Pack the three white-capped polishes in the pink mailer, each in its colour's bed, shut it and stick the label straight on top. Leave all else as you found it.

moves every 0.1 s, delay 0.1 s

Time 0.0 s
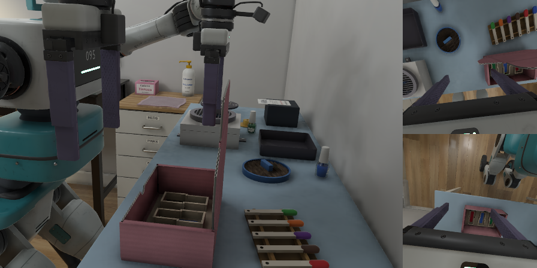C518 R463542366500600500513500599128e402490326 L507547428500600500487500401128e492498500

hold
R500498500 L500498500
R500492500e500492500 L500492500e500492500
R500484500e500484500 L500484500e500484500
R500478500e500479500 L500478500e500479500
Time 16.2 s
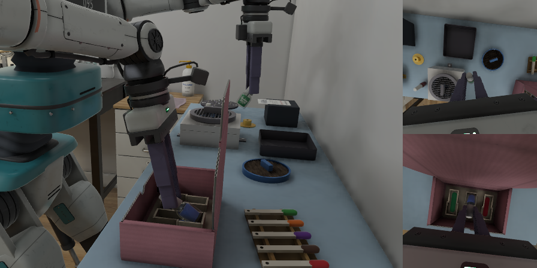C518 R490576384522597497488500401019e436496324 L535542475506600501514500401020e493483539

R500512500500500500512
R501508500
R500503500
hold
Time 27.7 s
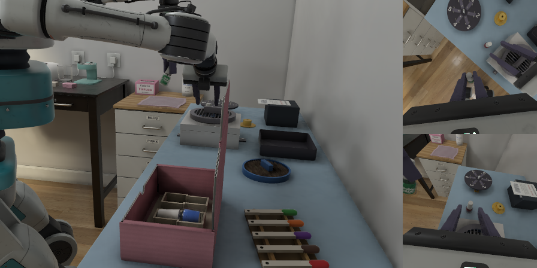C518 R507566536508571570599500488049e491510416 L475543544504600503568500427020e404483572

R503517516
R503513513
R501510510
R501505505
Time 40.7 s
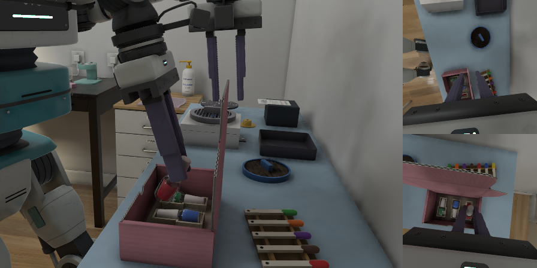C518 R494556368530595496488500401020e412487328 L514535416511599499599489488035e487477489

R500534500
R500529500
R500521500
R500515500
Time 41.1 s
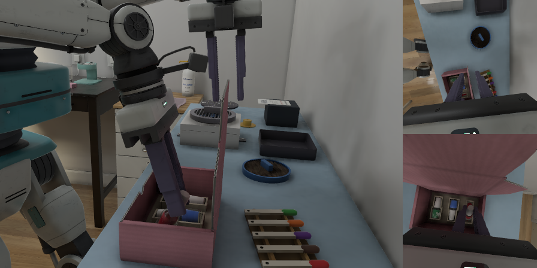C518 R494570368530595496488500401020e413494328 L514535416511599499599489488035e487477489

R500513500
R499515500
R497520500
R496522500500500502512e502506500
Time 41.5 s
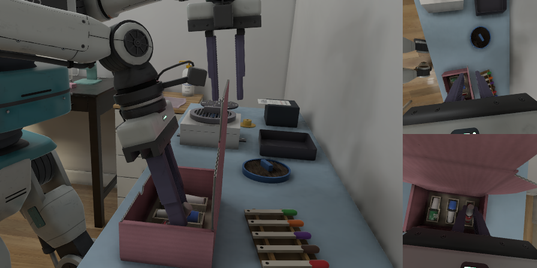C518 R495574368532595496488500401020e413496328 L514535416511599499599489488035e487476489

R499511500e501501501 L500500500
hold
hold
hold
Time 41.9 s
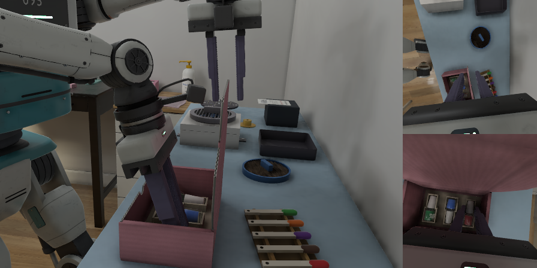C518 R494580368531595496488500401032e414498329 L514535416511599499599489488035e487477489

hold
R500489499
R500478499
R500466500500499500503
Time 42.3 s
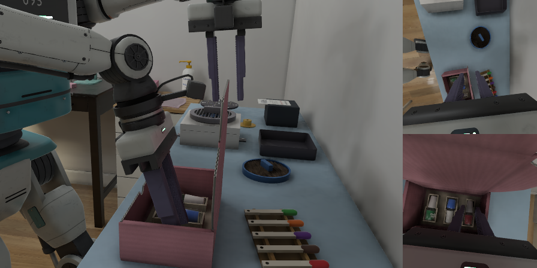C518 R494576368531595496488500401032e414497329 L514535416511599499599489488035e487477489

R498459501499495501500
R492454503496485503500
R486454504493475505500
R486456502492469505500
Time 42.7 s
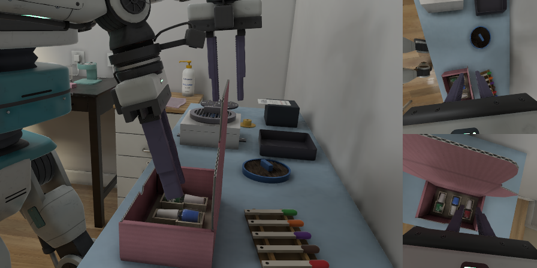C518 R491556369528596497510494401035e411487328 L514535416511599499599489488035e487477489

R490459499492468506500
R495462494492468506500e500480505
R500465490493467505500
R506469484493467505500
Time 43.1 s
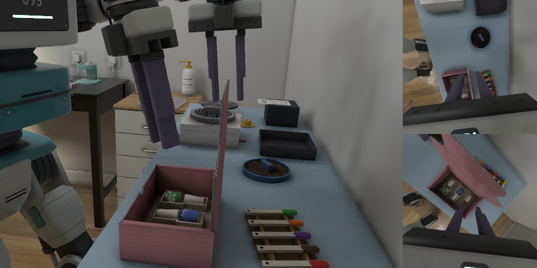C518 R488540367523597497551486415035e410480328 L514535416511599499599489488035e487477489

R512474480493467506500
R519481476494467506500
R525490473495467505500
R527502472496469504500
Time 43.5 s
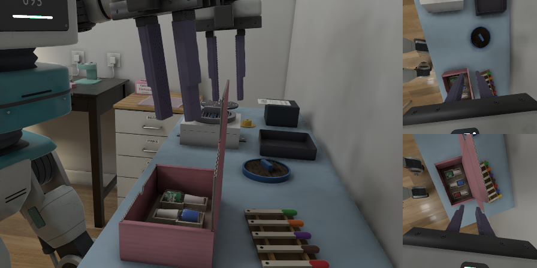C518 R495530358515599498586486451035e414477332 L514535416511599499599489488035e487477489

R527511474496472503500
R520515481497480502500
R513513489498488501500
R507508494498494500500
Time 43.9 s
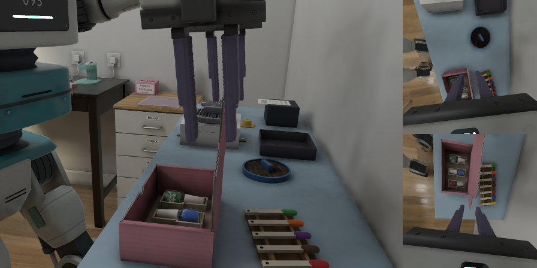C518 R505534349511599500598489485035e423480340 L514535416511599499599489488035e487477489

hold
hold
hold
R500508500500501502500 L499508500500500502500
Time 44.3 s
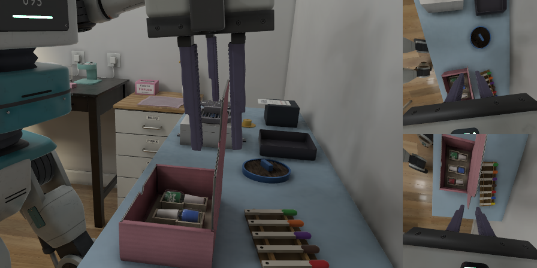C518 R506535348511599499599489489035e425481341 L514535416511599499599489488035e487477489

R500516500501500504500 L499517501501499504500
R501522500501500505500 L500522501501499506500
R500523500500500506478 L500522500500500506478
R500519500500500505500 L500519500500500505500
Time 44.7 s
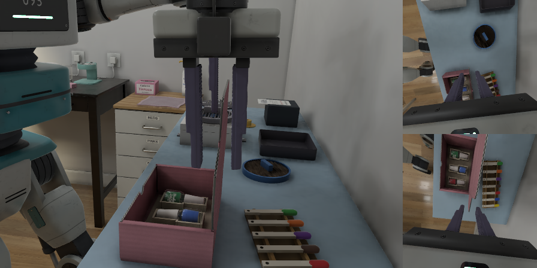C518 R506542348505600500599495488035e427483343 L514543416504600500599496489035e488480488

R500515500501500504500 L500515500501500503500
R500508500 L500508499
L500502500500500501500
hold
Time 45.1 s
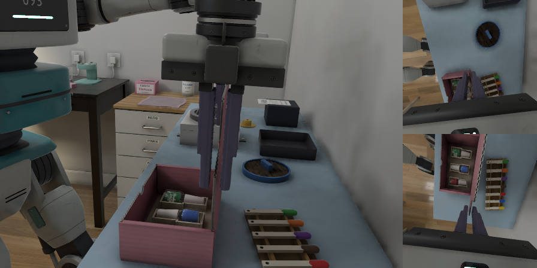C518 R506548348500600501599500488013e431487348 L514548416500600500599500488013e489484486

hold
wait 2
R500500500500500500497 L500500500500500499497
hold
L501500500500500500500
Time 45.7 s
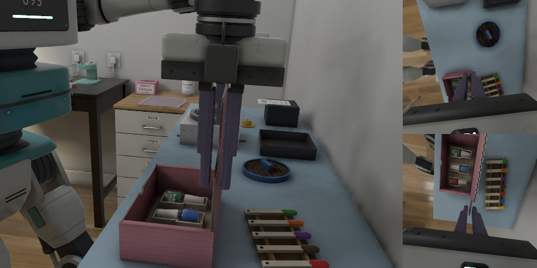C518 R506548348500600500599500488013e431487347 L514548416500600500599500489013e489484487

R500500500500500500497
L500500500500500500497
R500500500500500500497
L500500500500500500497
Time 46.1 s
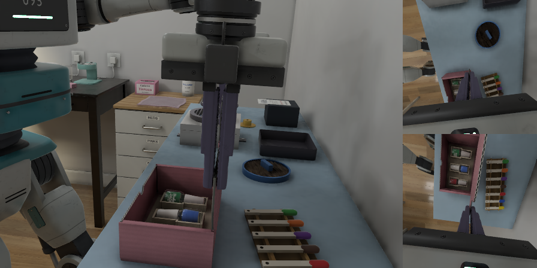C518 R506548348500600500599500488004e431487347 L514548416500600500599500488004e489484487

hold
R499500500500504500500 L498500500500496500500
R496500501500511500500 L496500500500489500500
R493500502500519499507 L493500500500481500500
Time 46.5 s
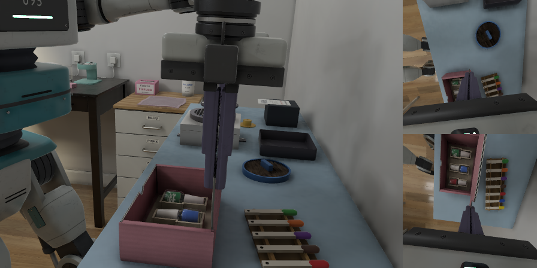C518 R506548348500600500599500486002e431487347 L513548416500600500600500491002e489484487

R490500503500527499500 L489500499500473499507e499493504
R489501505500532499500 L487500498499468499500
R488501507500534499500 L487501496499467499500
R489501508500534499500 L488501495499467499500
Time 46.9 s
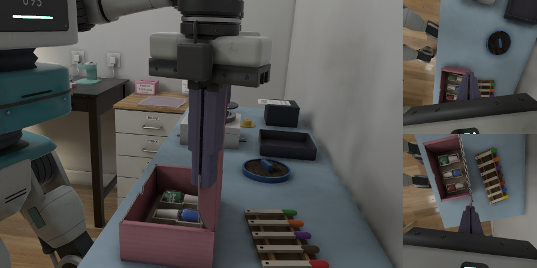C518 R502548349502600500587498451002e426486341 L509548416502600500596498528002e489482488

R490501509501533498500e489494490 L488501494499466499500
R491501510502533498500 L489501492499466499500
R493501511502534499500 L490501491498467499500
R493502511502533497500 L490502491498467498500
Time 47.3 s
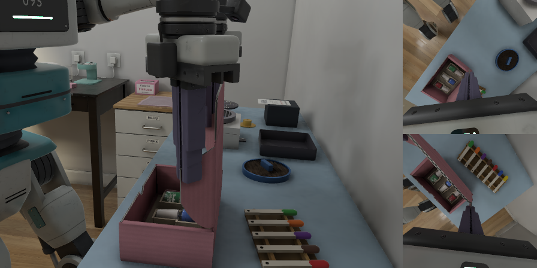C518 R497548353505600499552497415002e421484336 L504548413504600500570497572002e488480487

R492503512502533495500 L489503490497467495500
R491505512503531492500 L489505491496469493500
R491507511503528491500 L489507491495472492500
R491509508503522489500 L489509494495478490500
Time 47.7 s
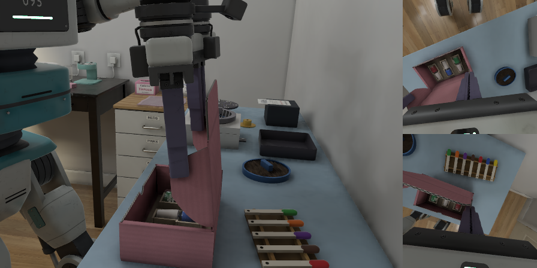C518 R494549358513599498505497400002e415484331 L500549409513599499528498596002e487478485

R490511505502513488500 L488511497496487488500
R488513503501507487500 L488513499497494486500
R488516501499503485500 L487516501497497485500
R488518500498501484500 L488518502498499485500e493493485
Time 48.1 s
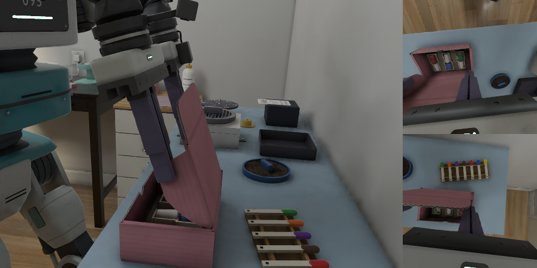C518 R489553361533594496482502402002e404486324 L495553407533594496506502600002e485474482

R490519500498500485500 L490519502499500485500
R491519500498500485500 L492519502498500484507
R493520500498500484500 L493520502498500484500
R495518500498500487500 L495518501499500486500
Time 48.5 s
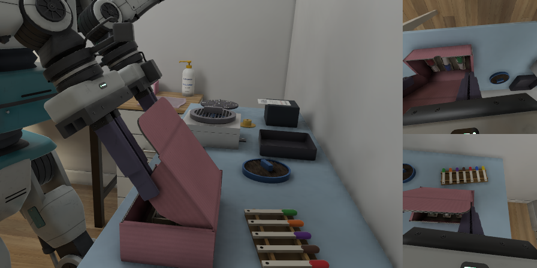C518 R485560361556582493483504402003e390493317 L490560408556583493506504600003e481472474

R497513500499500491500 L497513501499499490500
R499508500499500495500 L499508501499500495521
L500504501500500499500
R500502500
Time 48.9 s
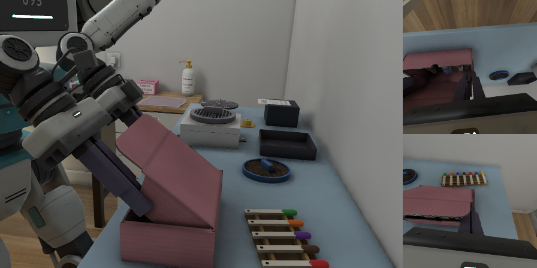C518 R483565361570571492484505401002e384500315 L488566408569572492507505600023e478475465

hold
L498498500
L495495500
L491490501
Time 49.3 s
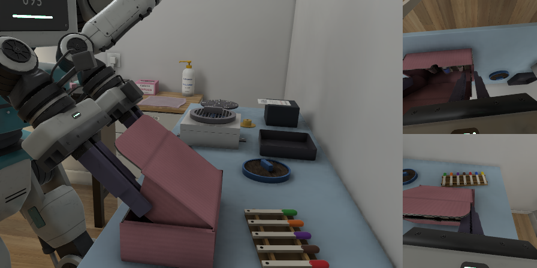C518 R483565361570571492484505401002e384500315 L488565408569572492507505600024e478475465

L486485502
L486484507
L491489514
L497493519e502489512
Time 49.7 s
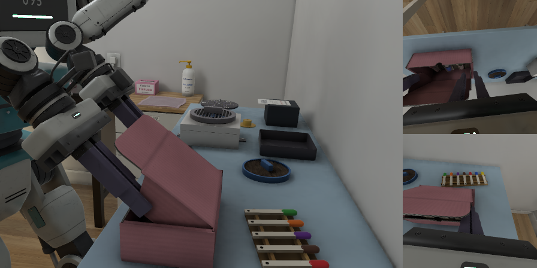C518 R483565361570571492484505401002e384500315 L483560410569572492507505600024e477472465

Re503495500 L502496522501501501500
L507491520504506503500
L510481515509514507500
L510471508512520510500
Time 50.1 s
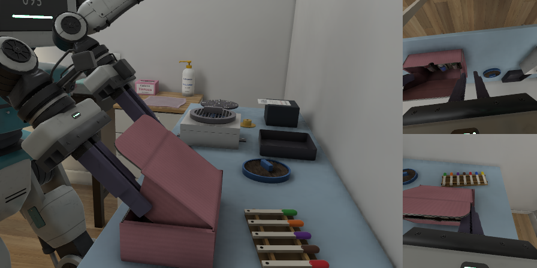C518 R483565361570571492484505401002e384499315 L483556418567574491511503599024e479467473

L510466502514523511500
L510466497515524512540
L510468494515525512540
L511475489514525512540
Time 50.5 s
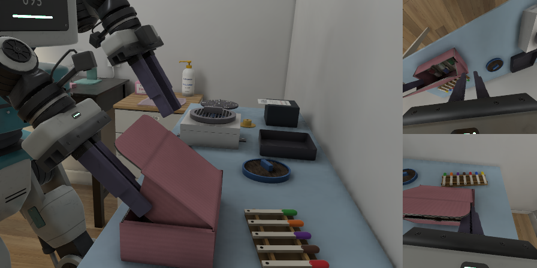C518 R483565361570571492484505401002e384499315 L488541420547587488548487587024e481459496

L512484483514525511540
L512492479514524511540
L510498478512521509540
L508503482509516507540
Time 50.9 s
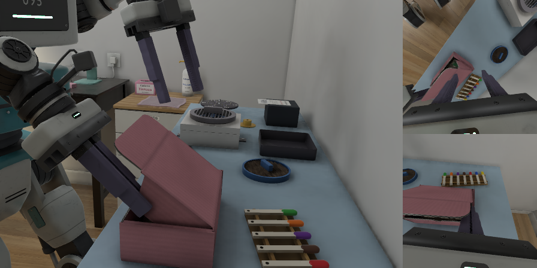C518 R483565361570571492484505401002e384499315 L492534414529595492575482564080e482462493

L505509488506511504527
L501514493503506502500
L499516498
L499513500
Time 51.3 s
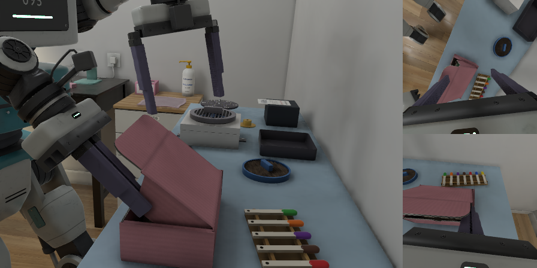C518 R483565361570571492484505401002e384499315 L494538408520598498586483548128e483467484

hold
hold
hold
hold
hold
